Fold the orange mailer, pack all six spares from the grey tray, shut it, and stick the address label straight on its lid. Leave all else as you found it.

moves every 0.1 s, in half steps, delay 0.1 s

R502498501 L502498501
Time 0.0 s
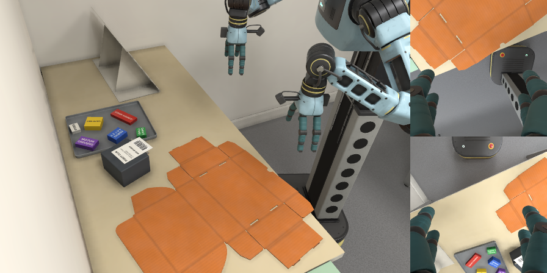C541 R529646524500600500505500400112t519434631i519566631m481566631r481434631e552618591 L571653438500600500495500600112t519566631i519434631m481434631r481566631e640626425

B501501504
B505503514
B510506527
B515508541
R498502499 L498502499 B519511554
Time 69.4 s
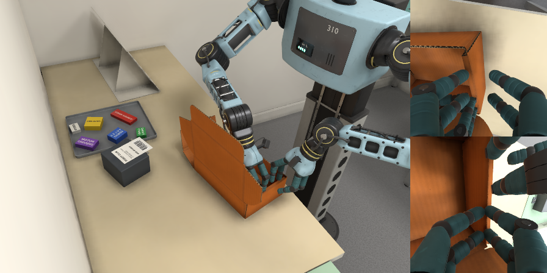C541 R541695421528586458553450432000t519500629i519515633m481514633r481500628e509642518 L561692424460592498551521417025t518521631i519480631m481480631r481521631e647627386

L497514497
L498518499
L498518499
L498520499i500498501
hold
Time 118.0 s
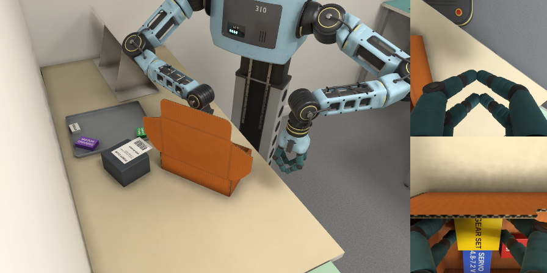C541 R500707478500600500589500454059t519462631i519537631m481537631r481462631e446640530 L566683434500600500587500450000t518504630i519491631m481495630r481508630e640617452

R462380520500486500500t500497500m500505500r500497500
R421400539500472500500i500502500m500502500r500499500
R378444556500456500500
R351486570500446500500e424436621 Li500504498
R336516576502442501500e434438637
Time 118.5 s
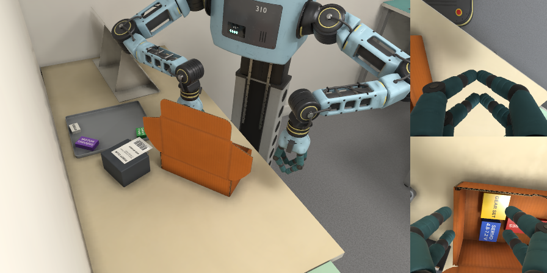C541 R485689484500600499596499471069t519457631i519543631m481542631r481458631e433629541 L566683434500600500587500450000t518504630i519491631m481495631r481508630e640617452

R330528579502440501500e450436641
R334530578501440502500
R344530574501444502500
R362526567501450502500
R386522554501458502500
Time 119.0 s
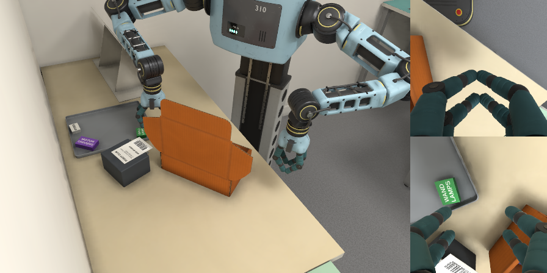C541 R457694497501600500600499506069t519457631i519543631m481542631r481458631e427619563 L566683434500600500587500450000t518504630i519491631m481495631r481508630e640617452

R423514537501472502500
hold
hold
hold
hold
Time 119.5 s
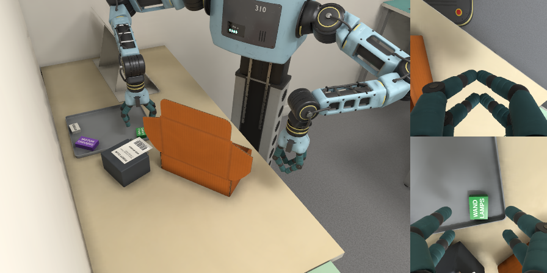C541 R445696503500600500598500522069t519457631i519543631m481542631r481458631e426615573 L566683434500600500587500450000t518504630i519491631m481495631r481508630e640617452

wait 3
Li500505498m500503498
R502498501
hold
hold
R502500501
hold
hold
R499522504t500506500i500495500m500495500r500505500
R497544505
R497566505500498500500t500505500i500495500m500495500r500505500
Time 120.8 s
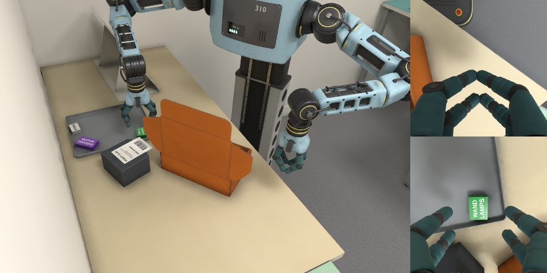C541 R445698503500600500598500521064t519460631i519541631m481541631r481460631e426615572 L566683434500600500587500450000t518504630i519491631m481495630r481508630e640617452

R499572504t500505500i500495500m500495500r500505500
R501568504t500504500i500495500m500495500r500505500
R501554502t500502500i500497500m500497500r500503500
R501534502t500506499i500491499m500491499r500509499
Rt500502500i500497500m500497500r500503500
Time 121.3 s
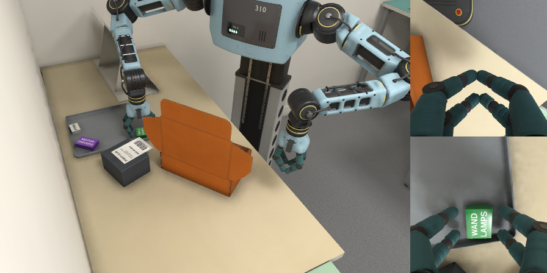C541 R445711503500600500597500522050t519467631i519533631m481533631r481467631e427621569 L566683434500600500587500450000t518504630i519491631m481495630r481508630e640617452

Rt500507500i500491499m500491499r500509499
R502502501t500498500i500502500m500502500r500497500
Rt500497500i500503500m500503500
Ri500505501
Rt500505501i500495501m500495501r500506501
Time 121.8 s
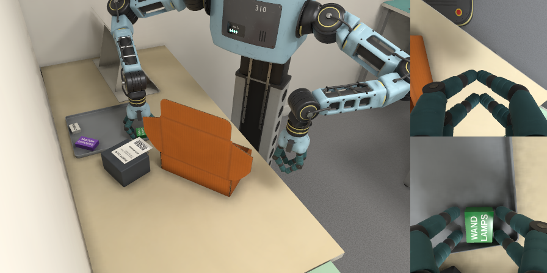C541 R445711503500600500597500522046t519468630i519530630m481530630r481468631e428621569 L566683434500600500587500450000t518504630i519491631m481495630r481508630e640617452

R501502502t500511501i500489501m500489501r500512501
Rt500512500i500488500m500488500
Rt500513500i500487500m500488500r500512500
Rt500502499i500496499m500496499r500505499
Rt500505497i500489496m500489496r500511496
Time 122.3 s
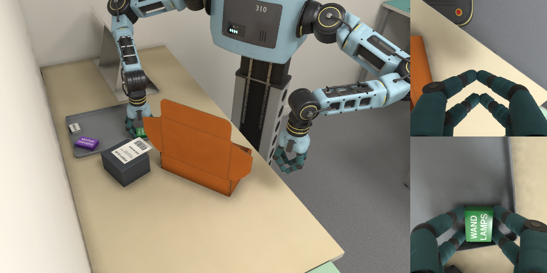C541 R445711503500600500597500522032t519477632i519525632m481524632r481476632e427621569 L566683434500600500587500450000t518504630i519491631m481495630r481508630e640617452

Rt500509495i500483493m500483493r500517493
Ri500482494m500482494
Ri500484495
Rt500510498m500484495
R501500502
R501480502 Lm500504498
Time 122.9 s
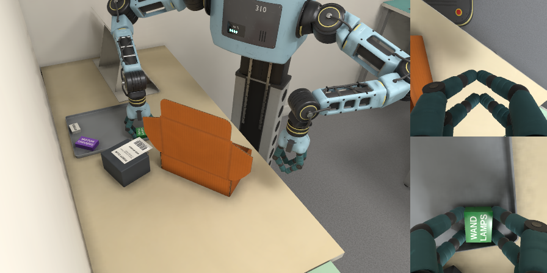C541 R445711503500600500597500522030t519477630i519523631m481523631r481477631e428621569 L566683434500600500587500450000t518504630i519491631m481495630r481508630e640617452

R501454502
R504412501500502500500
R517382495500506500500 Lm500504499
R558384477500516500500
R602406455500528500500e494500444
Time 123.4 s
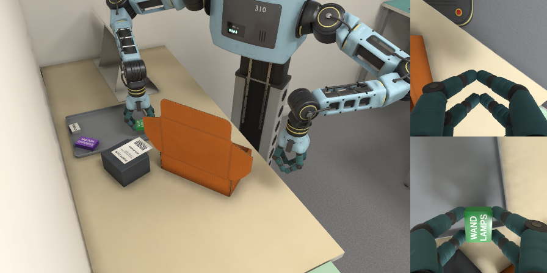C541 R447696503500600499598500520030t519477631i519523631m481523631r481477631e427616572 L566683434500600500587500450000t518504630i519491631m481495631r481508630e640617452

R639440437502538499500
R660464425502544499500
R672480422500546500500
R676486421499548498500
R678488421498548499500
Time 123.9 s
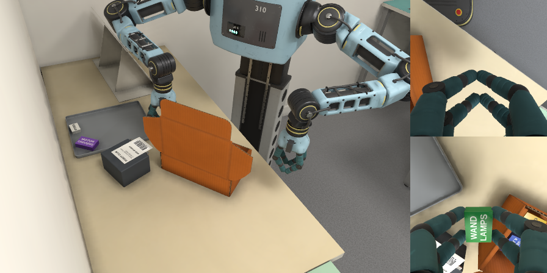C541 R472689490499600500600501495030t519477631i519523631m481523631r481477631e428622555 L566683434500600500587500450000t518504630i519491631m481495631r481508630e640617452

R678488421499548498500
R678490421499548498500e605546349
R672500424499548498500
R646538435498540499500
R612580452498532499500
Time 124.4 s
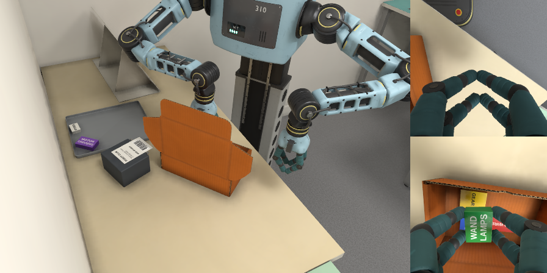C541 R506688474500600501593501464030t519477631i519523631m481523631r481477631e444632524 L566683434500600500587500450000t518504630i519491631m481495631r481508630e640617452

R567610472
R532616488
R510602497
R501580502
R497552503
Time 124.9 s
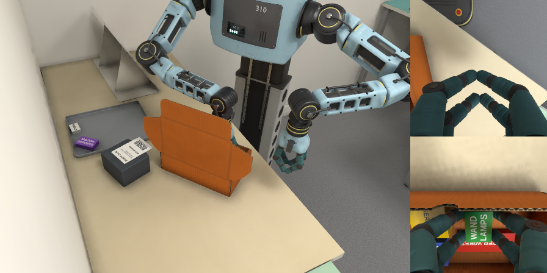C541 R517708469500600501589500454030t519477631i519523631m481523631r481477631e460642517 L566683434500600500587500450000t518504630i519491631m481495631r481508630e640617452

hold
hold
Lm500503498
hold
R499500502
hold
